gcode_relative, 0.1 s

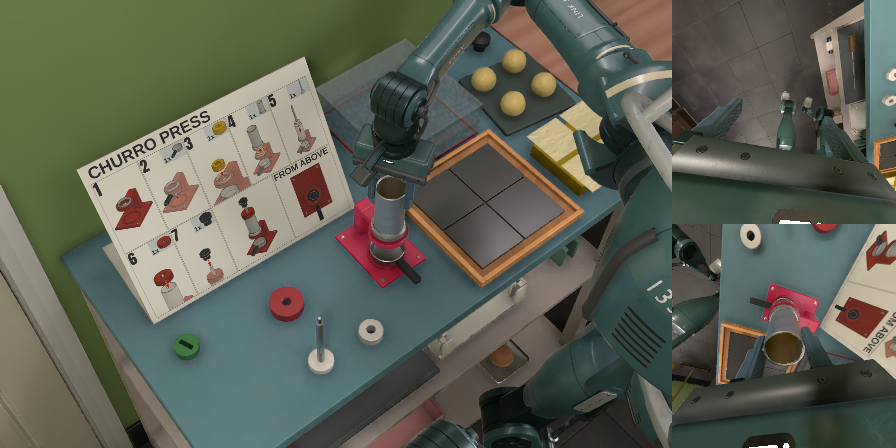R 355 -308 168, 0 0 -100, 90 -44 0, 47. L 386 228 264, 0 0 -100, 0 -100 0, 110. Base. Camera 497 507 1242, -4 -58 -81, -100 8 0

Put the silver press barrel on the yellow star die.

T1 G91 G1 X0.0 Y0.0 Z0.0 A0.0 B0.0 C0.0 S62.2
